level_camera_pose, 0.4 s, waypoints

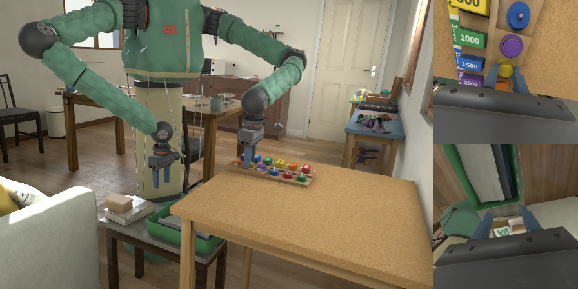R -195 511 1174, 0 100 0, -46 0 -89, 60. L 130 356 1022, 0 100 0, -46 0 -89, 29. Base. Camera 1151, 1 28 96, 100 -5 0
R451628543500600500454500411060 L532589506500600500454500411029 B500500500

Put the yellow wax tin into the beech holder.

R451628544 L532589506500600500455500411044
